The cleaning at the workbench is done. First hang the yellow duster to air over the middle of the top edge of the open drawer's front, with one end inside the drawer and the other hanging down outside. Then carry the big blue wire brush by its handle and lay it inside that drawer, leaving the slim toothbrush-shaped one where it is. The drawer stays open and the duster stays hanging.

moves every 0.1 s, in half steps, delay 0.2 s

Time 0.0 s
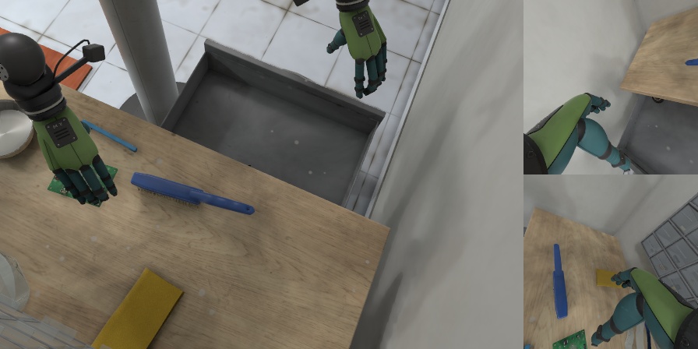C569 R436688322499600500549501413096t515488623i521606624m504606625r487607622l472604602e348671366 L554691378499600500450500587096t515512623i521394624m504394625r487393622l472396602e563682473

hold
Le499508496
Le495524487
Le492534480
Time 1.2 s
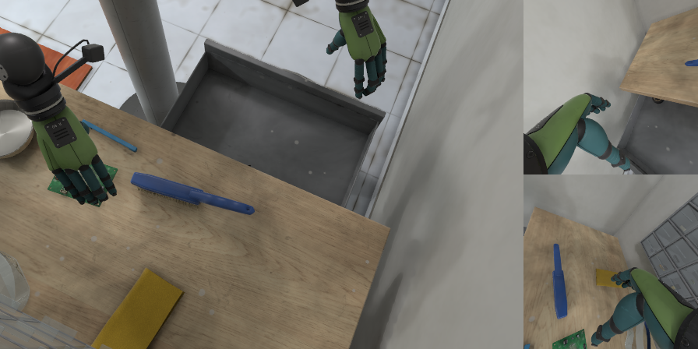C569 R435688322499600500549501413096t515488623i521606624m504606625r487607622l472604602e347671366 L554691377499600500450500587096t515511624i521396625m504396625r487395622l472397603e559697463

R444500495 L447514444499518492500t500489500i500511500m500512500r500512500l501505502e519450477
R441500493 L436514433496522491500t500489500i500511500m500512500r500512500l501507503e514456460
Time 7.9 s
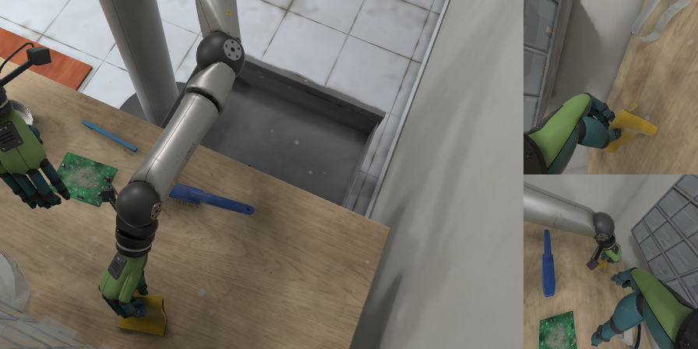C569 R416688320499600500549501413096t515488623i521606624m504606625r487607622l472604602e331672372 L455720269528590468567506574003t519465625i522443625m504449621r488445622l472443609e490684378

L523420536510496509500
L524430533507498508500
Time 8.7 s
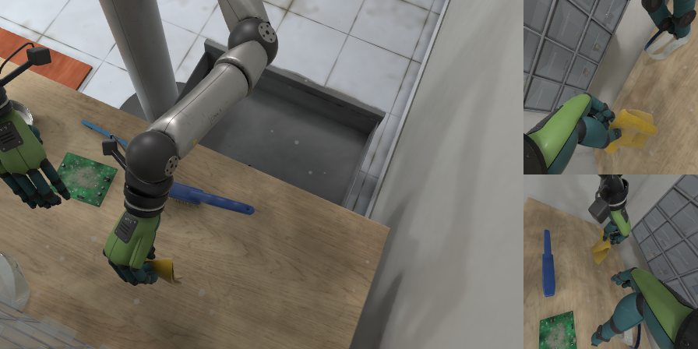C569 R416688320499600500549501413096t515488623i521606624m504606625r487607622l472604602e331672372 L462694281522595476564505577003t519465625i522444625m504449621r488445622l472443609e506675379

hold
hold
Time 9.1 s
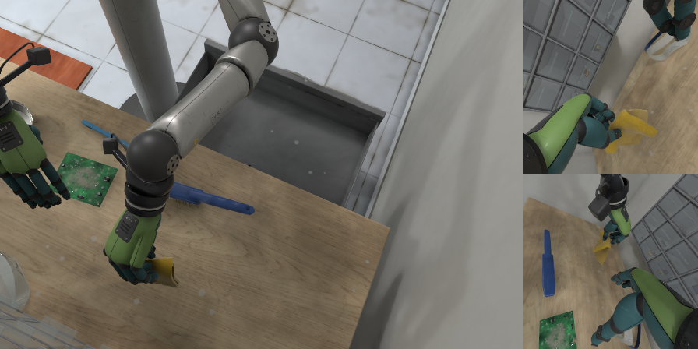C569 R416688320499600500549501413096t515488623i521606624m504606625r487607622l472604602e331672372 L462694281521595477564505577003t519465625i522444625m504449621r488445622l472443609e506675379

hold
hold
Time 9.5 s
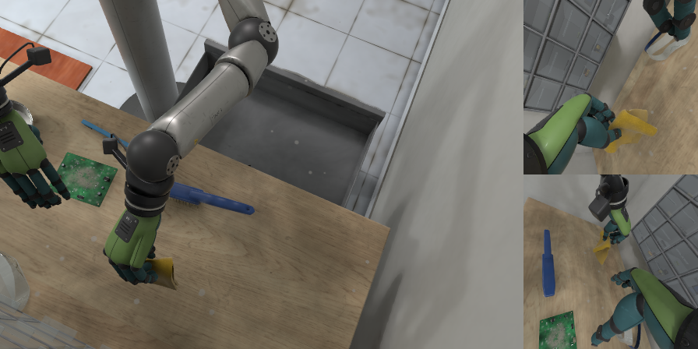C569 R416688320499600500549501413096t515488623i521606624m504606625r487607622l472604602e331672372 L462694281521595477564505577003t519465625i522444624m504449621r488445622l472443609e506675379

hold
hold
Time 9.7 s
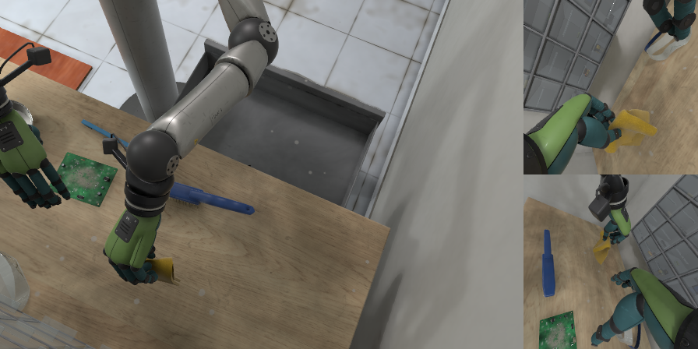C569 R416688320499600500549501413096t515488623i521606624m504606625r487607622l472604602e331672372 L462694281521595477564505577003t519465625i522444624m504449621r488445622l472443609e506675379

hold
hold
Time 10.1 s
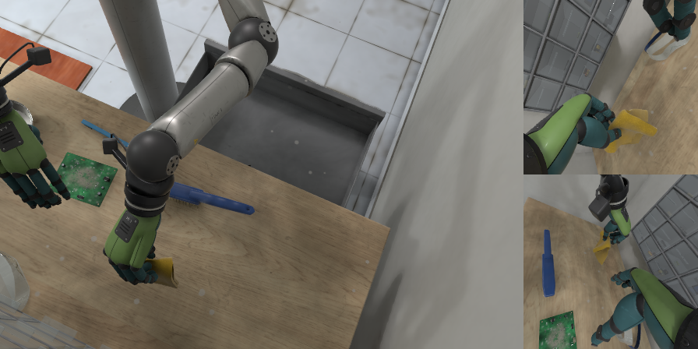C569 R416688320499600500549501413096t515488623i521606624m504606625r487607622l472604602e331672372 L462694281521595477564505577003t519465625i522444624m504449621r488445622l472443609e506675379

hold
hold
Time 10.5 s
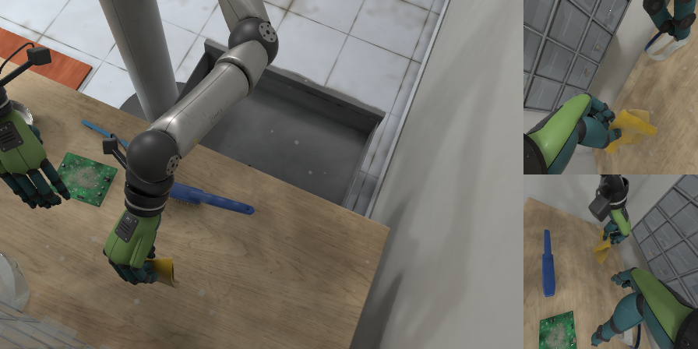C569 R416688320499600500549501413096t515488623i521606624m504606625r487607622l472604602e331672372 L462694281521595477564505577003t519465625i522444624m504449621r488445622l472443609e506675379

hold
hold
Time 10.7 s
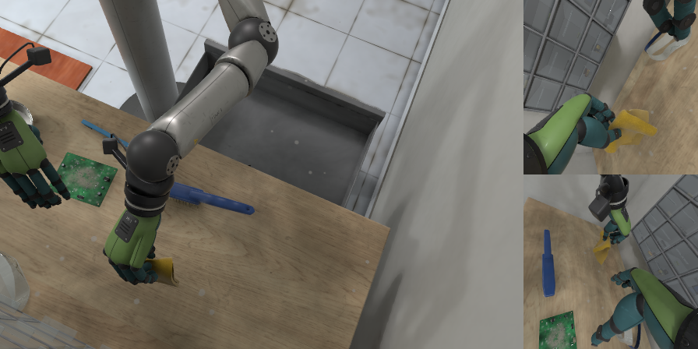C569 R416688320499600500549501413096t515488623i521606624m504606625r487607622l472604602e331672372 L462694281521595477564505577003t519465625i522444624m504449621r488445622l472443609e506675379

hold
hold
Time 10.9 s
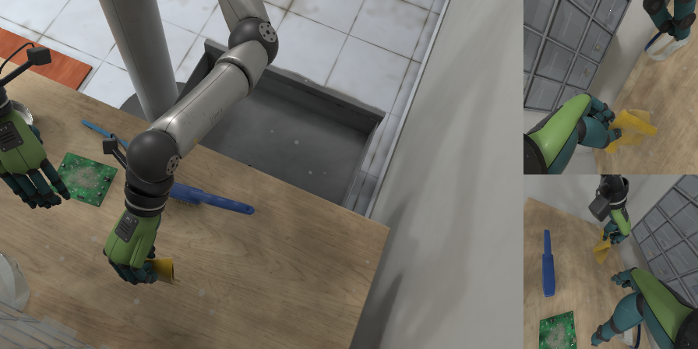C569 R416688320499600500549501413096t515488623i521606624m504606625r487607622l472604602e331672372 L462694281521595477564505577003t519465625i522444624m504449621r488445622l472443609e506675379

hold
hold
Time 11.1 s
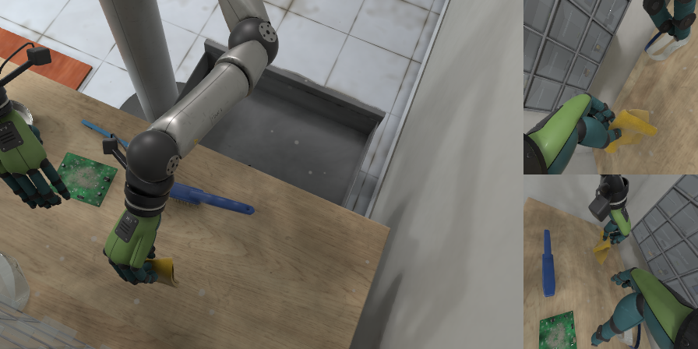C569 R416688320499600500549501413096t515488623i521606624m504606625r487607622l472604602e331672372 L462694281521595477564505577003t519465625i522444624m504449621r488445622l472443609e506675379

hold
hold
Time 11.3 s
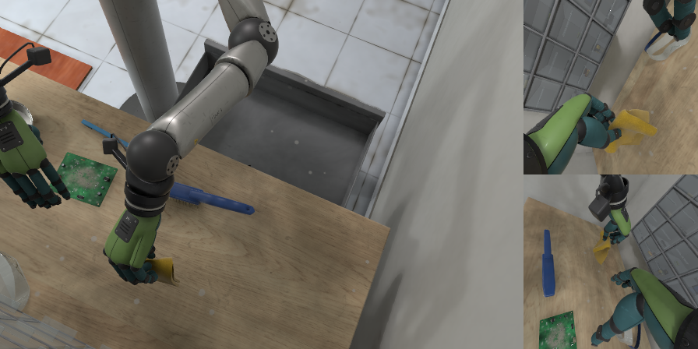C569 R416688320499600500549501413096t515488623i521606624m504606625r487607622l472604602e331672372 L462694281521595477564505577003t519465625i522444624m504449621r488445622l472443609e506675379

hold
hold
L512500519500502506500
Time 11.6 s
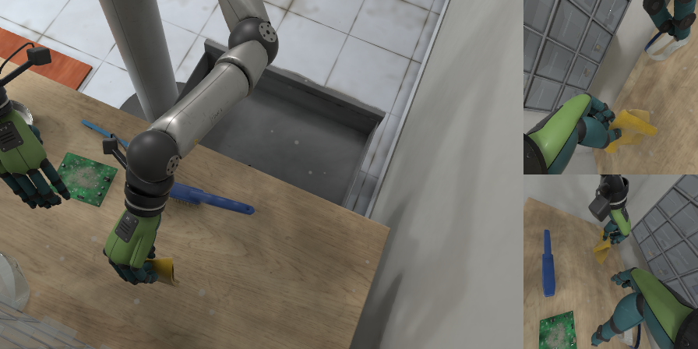C569 R416688320499600500549501413096t515488623i521606624m504606625r487607622l472604602e331672372 L462694281521595477564505577003t519465625i522444624m504449621r488445622l472443609e506675379

L525500540499504513500
L541500559498506522500e583538544
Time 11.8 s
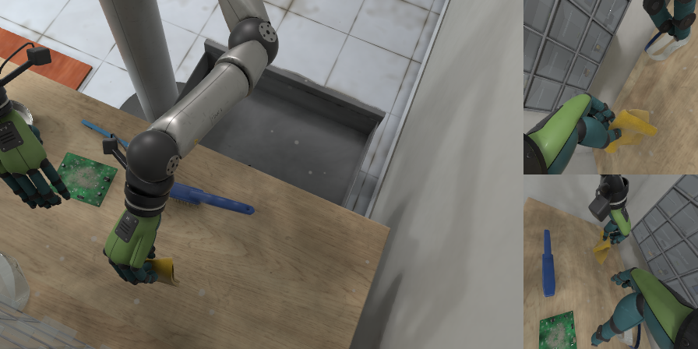C569 R416688320499600500549501413096t515488623i521606624m504606625r487607622l472604602e331672372 L462694281521595477564505577003t519465625i522444624m504449621r488445622l472443609e506675379

L547500574499508529500
L554500586498508533500
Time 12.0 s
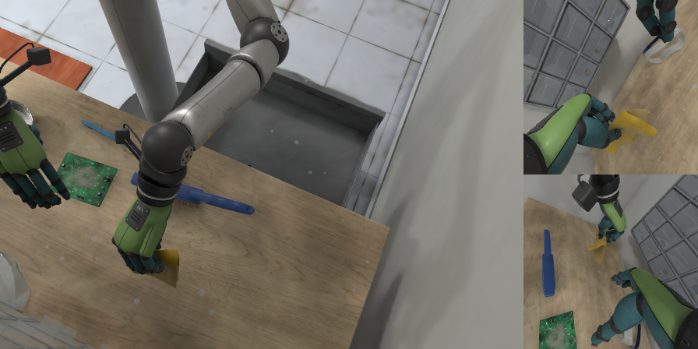C569 R416688320499600500549501413096t515488623i521606624m504606625r487607622l472604602e331672372 L465694286514596475565510575003t519465625i522444624m504449621r488445622l472443609e512678382

L559502593497510536500
L560502595497510536500
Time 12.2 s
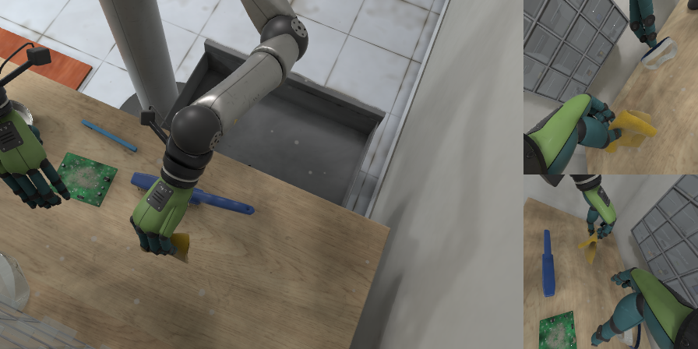C569 R416688320500600500549501413096t515488623i521606624m504606625r487607622l472604602e331672372 L470694295503597474566518573003t519465625i522444624m504449621r488445622l472443609e522683388

L560502595498510538500
L560504595500512537500
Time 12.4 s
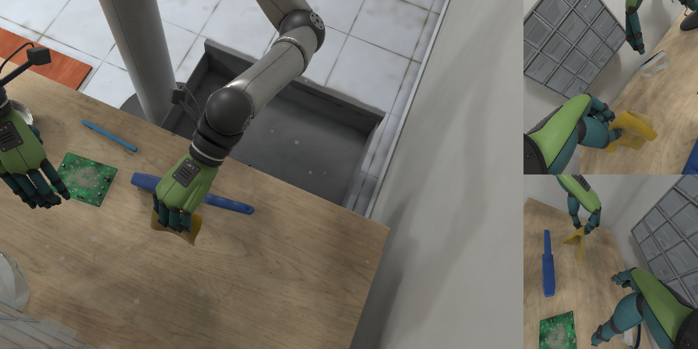C569 R416688320500600500549501413096t515488623i521606624m504606625r487607622l472604602e331672372 L476694305489596472565528570003t519465625i522444624m504449621r488445622l472443609e532689398

L561508594500512537500
L558516591498508533500
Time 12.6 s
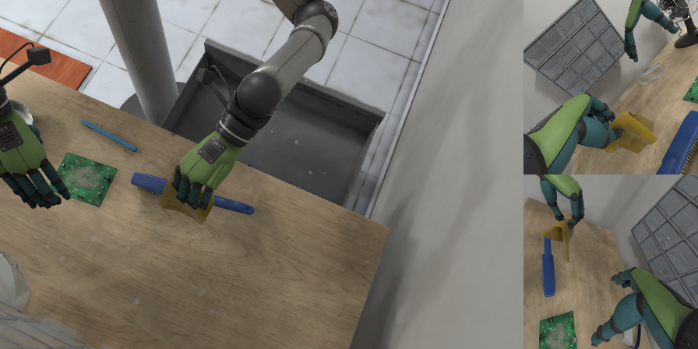C569 R416688320500600500549501413096t515488623i521606624m504606625r487607622l472604602e331672372 L482694315476593472564537568003t519465625i522444624m504449621r488445622l472443609e540694409

L557526589500506528500
L557536587504504520500
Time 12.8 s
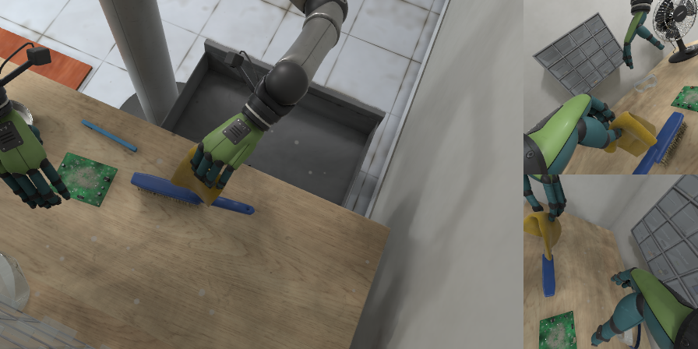C569 R416688320500600500549501413096t515488623i521606624m504606625r487607622l472604602e331672372 L488694325463589472561546565003t519465625i522444624m504449621r488445622l472443609e547697421

L553546584508500514500
L551554583510498509500
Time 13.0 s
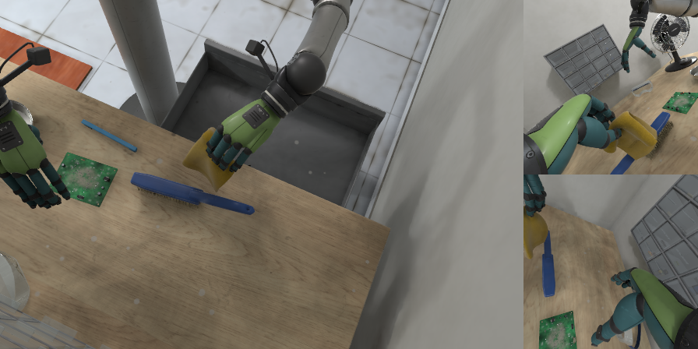C569 R416688320500600500549501413096t515488623i521606624m504606625r487607622l472604602e331672372 L493697335455585473558551564003t519465625i522444624m504449621r488445622l472443609e552699434

L552556580509498507500
L553556582509496507500
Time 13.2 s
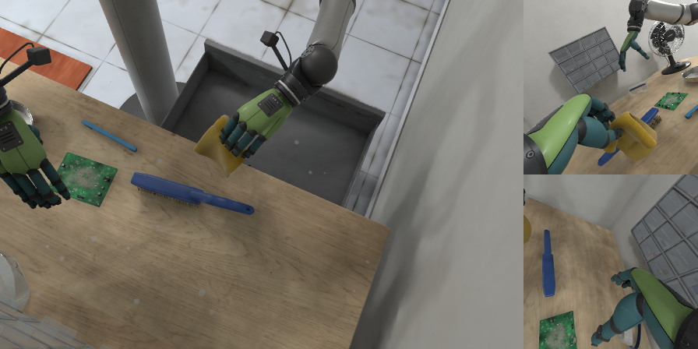C569 R416688320500600500549501413096t515488623i521606624m504606625r487607622l472604602e331672372 L498702344452584475555552565003t519465625i522444624m504449621r488445622l472443609e556699446

L553554582508496503500
L551550583510496494500
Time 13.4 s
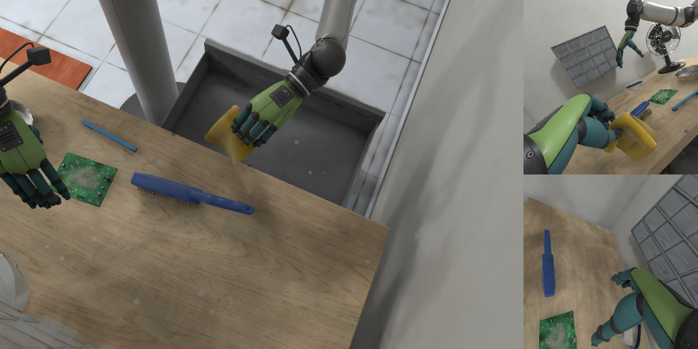C569 R416688320500600500549501413096t515488623i521606624m504606625r487607622l472604602e331672372 L504708353450583477553551567003t519465625i522444624m504449621r488445622l472443609e558697457

L550548586513494484500
L550544586514494477500
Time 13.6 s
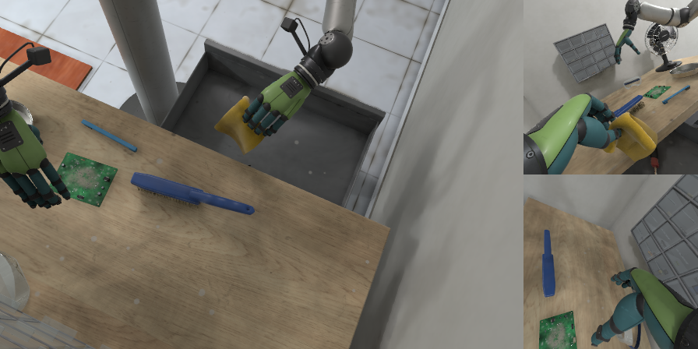C569 R416688320500600500549501413096t515488623i521606624m504606625r487607622l472604602e331672372 L509714362450584478552550570003t519465625i522444624m504449621r488445622l472443609e559696468

L550542588514494475500
L550542586514492475500
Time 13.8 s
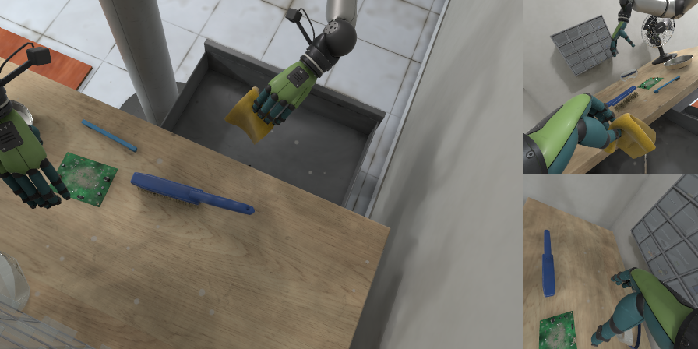C569 R416688320500600500549501413096t515488623i521606624m504606625r487607622l472604602e331672372 L514719371456588481553543573003t519465625i522444624m504449621r488445622l472443609e559694477

L550542588514492477500
L550540586514494477500
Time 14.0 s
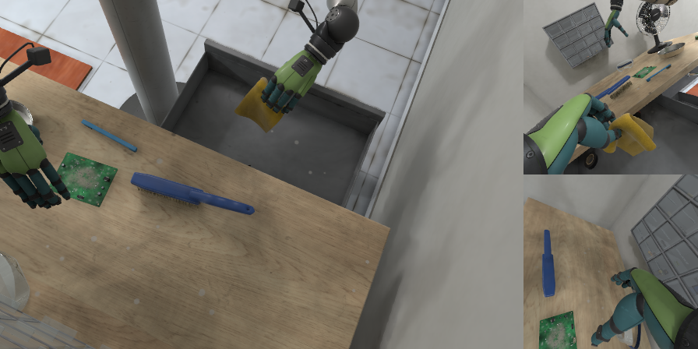C569 R416688320500600500549501413096t515488623i521606624m504606625r487607622l472604602e331672372 L520723381465592484555534576003t519465626i522445624m504450621r488445622l472443609e556693487

L547538585514494477500e456512567
L541532576511494478500e452522558
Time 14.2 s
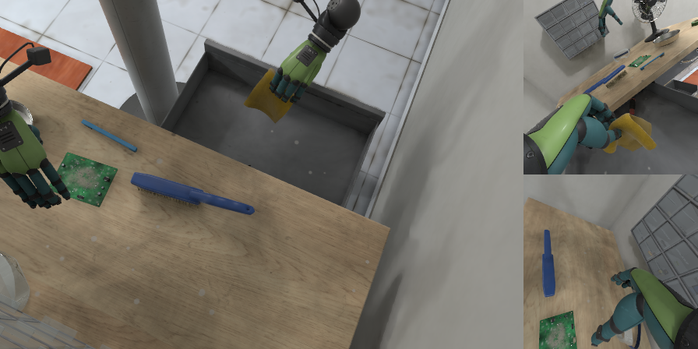C569 R416688320500600500549501413096t515488623i521606624m504606625r487607622l472604602e331672372 L525728390473595488556526579003t519466626i522445624m504450620r488445622l472443609e552694495

L537526569510496481500e448532547
L532524569510498483500e447532541
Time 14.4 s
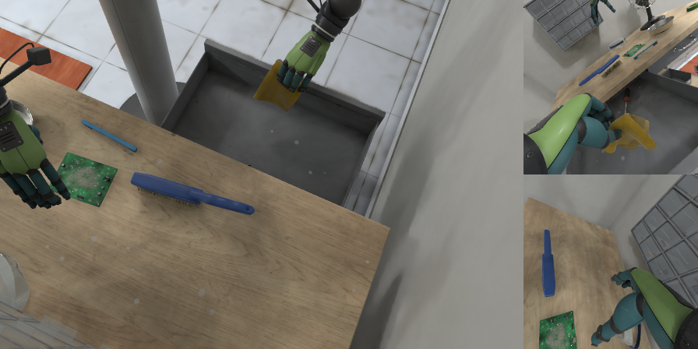C569 R416688320500600500549501413096t515488623i521606624m504606625r487607622l472604602e331672372 L530732399481598492556518581003t519466626i522445624m504450620r488445622l472443609e548695503

L529520568510498481500e446532537
L528522564508500482500e447528534
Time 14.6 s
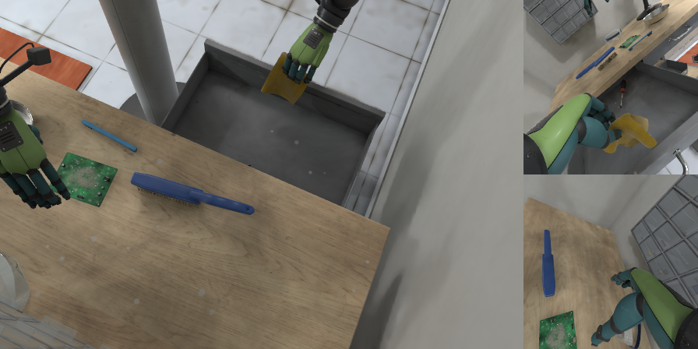C569 R416688320500600500549501413096t515488623i521606624m504606625r487607622l472604602e331672372 L534735407487599494556512582003t519466626i522446624m504450620r488445622l472443609e542699509

L526524559507500484500e447530528
L522534549e449534518
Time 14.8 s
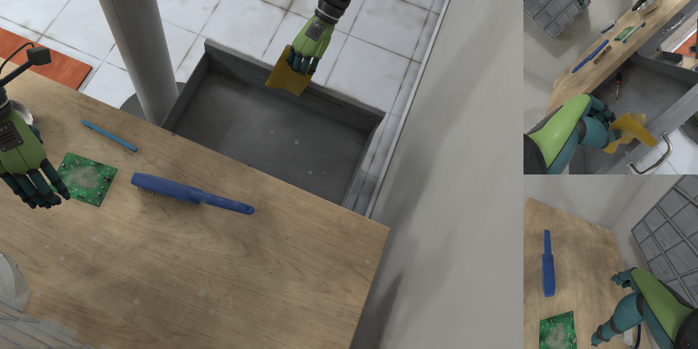C569 R416688320500600500549501413096t515488623i521606624m504606625r487607622l472604602e331672372 L537737414494600497556506583003t519466626i522446624m504450620r488445622l472443609e536702513

L517542536503500497500e458526513
L510546520
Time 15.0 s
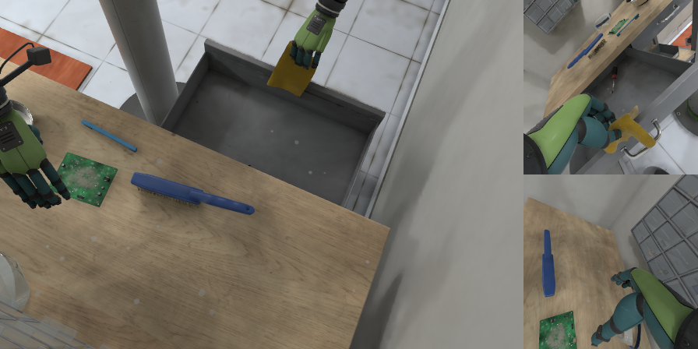C569 R416688320499600500549501413096t515488623i521606624m504606625r487607622l472604602e331672372 L540740420499600499556501583003t519466626i522446624m504450620r488445622l472443609e530705516

L502544506
L496542495
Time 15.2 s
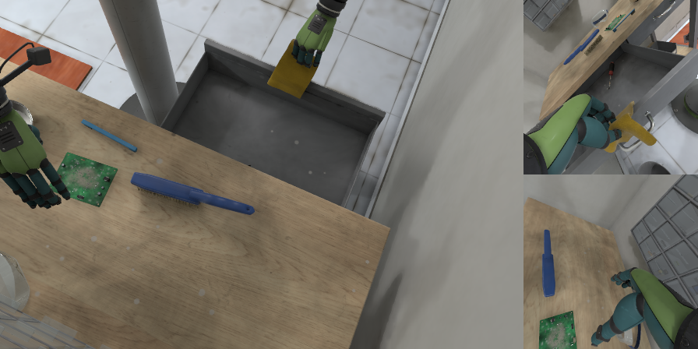C569 R416688320499600500549501413096t515488623i521606624m504606625r487607622l472604602e331672372 L542745424500600499556500583003t519466626i522446624m504450620r488445622l472443609e525709518

L494536491
L497522493
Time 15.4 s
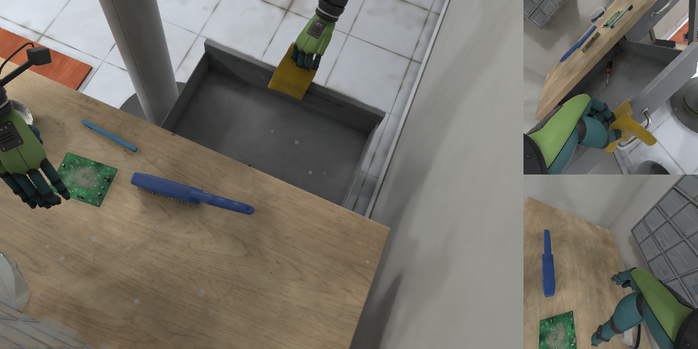C569 R416688320499600500549501413096t515488623i521606624m504606625r487607622l472604602e331672372 L542749424500600500556500583003t519466626i522446624m504450620r488445622l472443609e523710518

hold
hold
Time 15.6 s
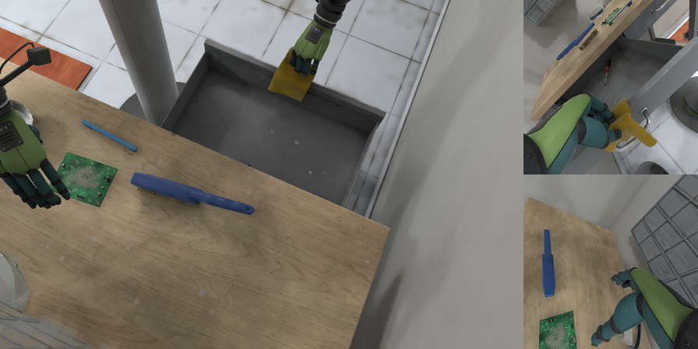C569 R416688320499600500549501413096t515488623i521606624m504606625r487607622l472604602e331672372 L541753423500600500556500583003t519466626i522446624m504451620r488445622l472443609e523711517

hold
hold
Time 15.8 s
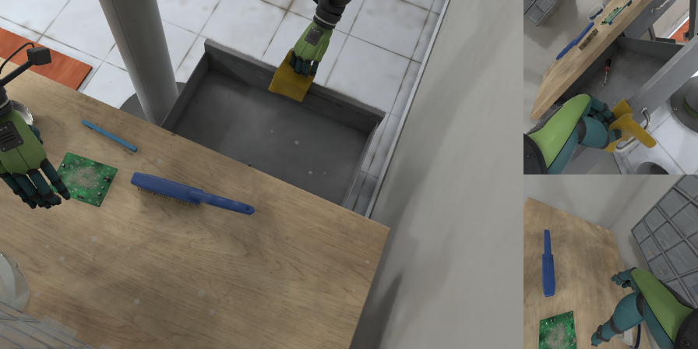C569 R416688320499600500549501413096t515488623i521606624m504606625r487607622l472604602e331672372 L541753423500600500556500583003t519466626i522446624m504451620r488445622l472443609e523711517

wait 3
Lt499491497i499505498m500498501r500498500l500498500
Lt496503498i499490502m499484506r500492500l500491500
Lt495509498i498482502m500478506r500492499l500490500
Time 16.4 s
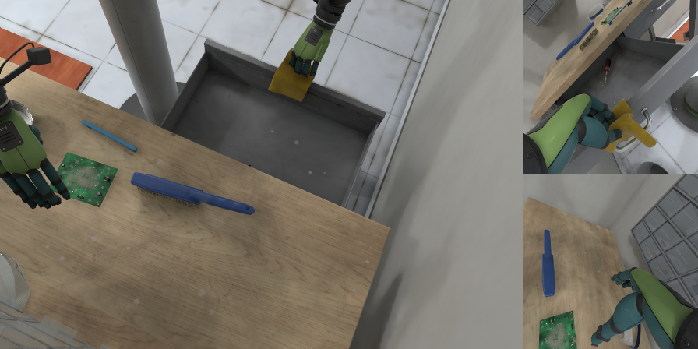C569 R416688320499600500549501413096t515488623i521606624m504606625r487607622l472604602e331672372 L541753423500600500556500583003t519466626i522446624m504451620r488445622l472443609e523711517

Lt496517497i498475501m500475504r500488500l500488500
Lt498516499i499483500r500486500l500486500
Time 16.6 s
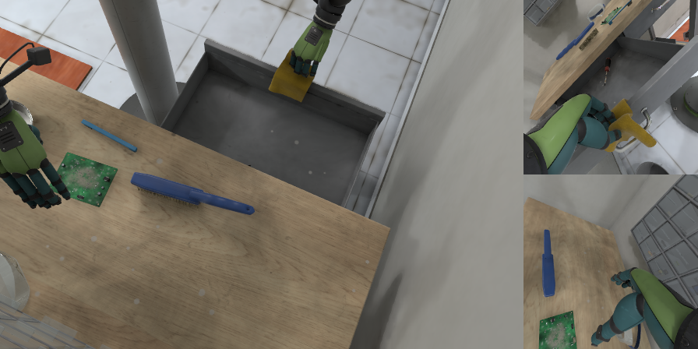C569 R416688320499600500549501413096t515488623i521606624m504606625r487607622l472604602e331672372 L541753423500600500556500583007t517467625i522444624m504446622r488442622l472440609e523711517

Lt500508500i501494499m500492499l500489500
Lt501502501i501501500r500493500
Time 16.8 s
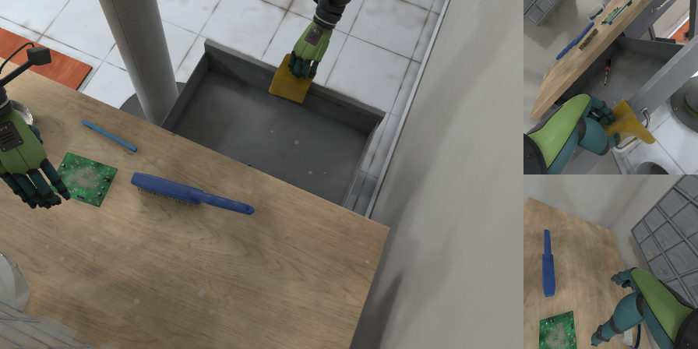C569 R416688320499600500549501413096t515488623i521606624m504606625r487607622l472604602e331672372 L541753423500600500556500583031t514475624i520429626m504429626r488436621l472433609e523711517

Lt501499501i501503500
Lt501499501m500501500
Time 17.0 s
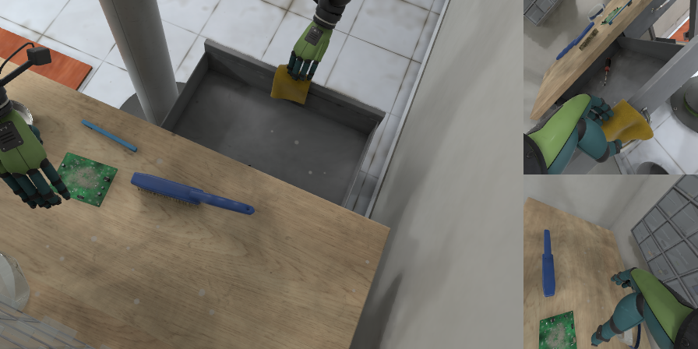C569 R416688320499600500549501413096t515488623i521606624m504606625r487607622l472604602e331672372 L541753423500600500556500583047t513483623i520421625m504422626r488426622l472424610e523711517

Lm500502500
hold
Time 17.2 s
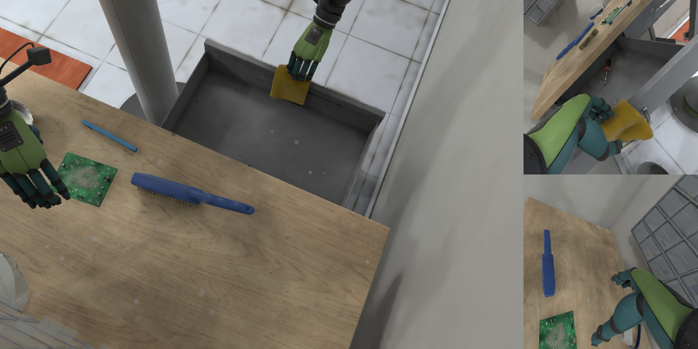C569 R416688320499600500549501413096t515488623i521606624m504606625r487607622l472604602e331672372 L541753423500600500556500583046t514483624i521423625m504422625r488424622l472422609e523711517

hold
hold
hold
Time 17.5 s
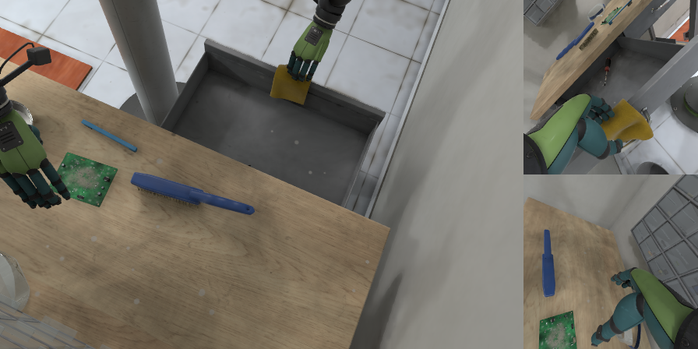C569 R416688320499600500549501413096t515488623i521606624m504606625r487607622l472604602e331672372 L541753423500600500556500583044t515482625i521424625m504424625r488424622l472422609e523711517

hold
L499480498
L499458496
L496440489
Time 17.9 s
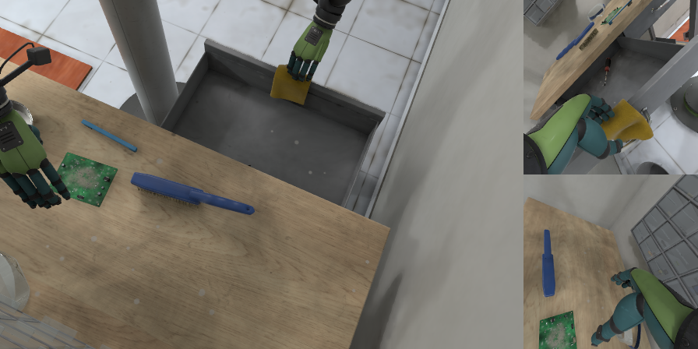C569 R416688320499600500549501413096t515488623i521606624m504606625r487607622l472604602e331672372 L541753423500600500556500583044t515482625i521424625m504424625r488424622l472422609e523711517

L488436477500498500500
L472444453499496498500
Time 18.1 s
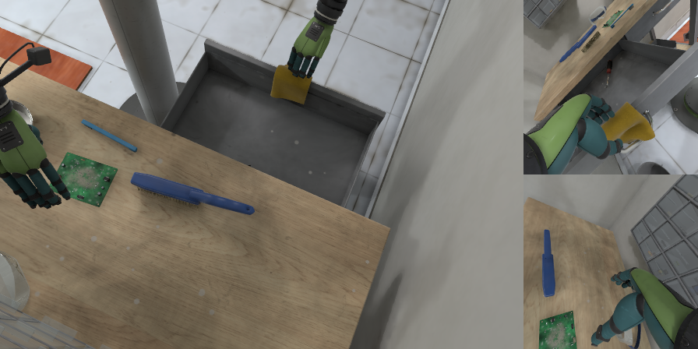C569 R416688320499600500549501413096t515488623i521606624m504606625r487607622l472604602e331672372 L541747422500600500556500583043t515482625i521424625m504424625r488424622l472422609e524710517

L459456430498494494500
L452466418496494495500
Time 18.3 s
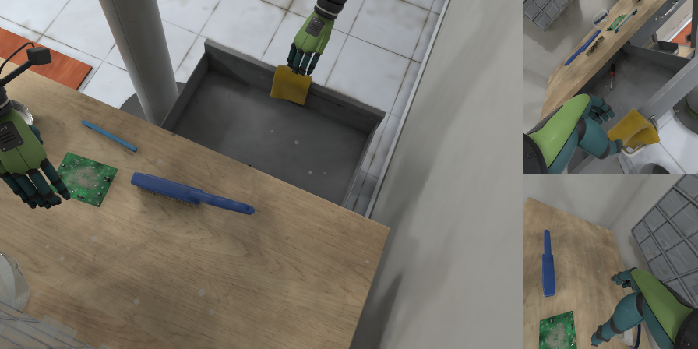C569 R416688320499600500549501413096t515488623i521606624m504606625r487607622l472604602e331672372 L539740419500600500555500583043t515482625i521424625m504424625r488424622l472422609e527709516

L450470412496492495500
L449472411496492495500
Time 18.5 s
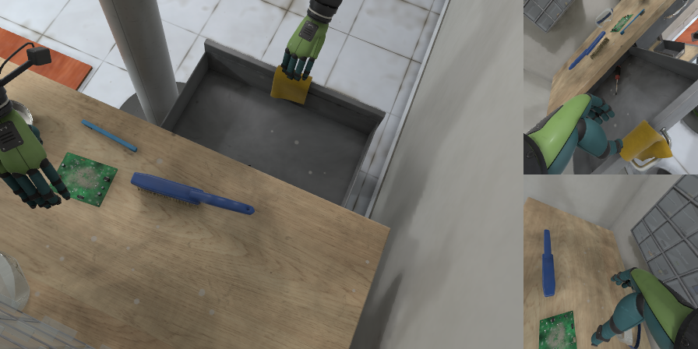C569 R416688320499600500549501413096t515488623i521606624m504606625r487607622l472604602e331672372 L534736410503600499554499584043t515482625i521424625m504424625r488424622l472422609e532709511

L447472411496494495500
L447470411496494495500
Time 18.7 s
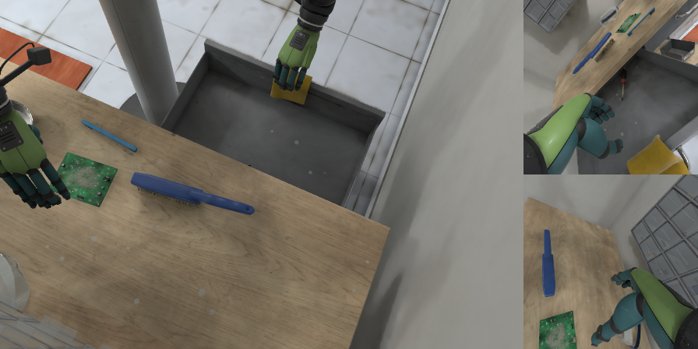C569 R416688320499600500549501413096t515488623i521606624m504606625r487607622l472604602e332672372 L529733401505600499551499586043t515482625i521424625m504424625r488424622l472422609e538709503

L447470411496494495500
L449474417494494496500
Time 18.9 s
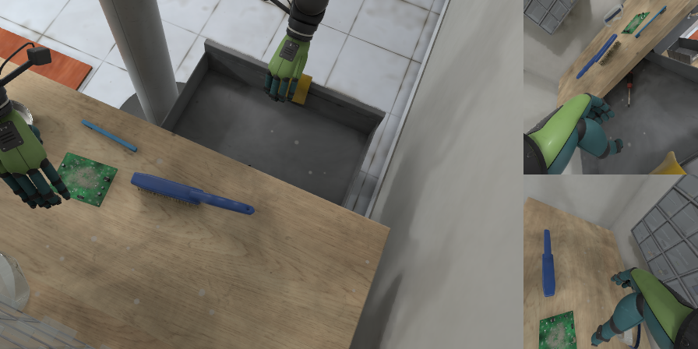C569 R416688320499600500549501413096t515488623i521606624m504606625r487607622l472604602e332672372 L523730391507600498549498587043t515482625i521424625m504424625r488424622l472422609e545708494

L455476425494494496500e544454405
L459478430497494497500
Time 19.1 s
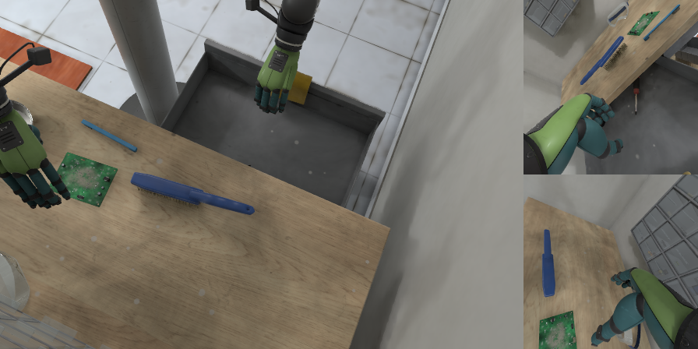C569 R416688320499600500549501413096t515488623i521606624m504606625r487607622l472604602e332672372 L518727382509600497547498588043t515482625i521424625m504424625r488424622l472422609e552704482

L462480433497494497500e495518403
L460480432497496497500e467556401
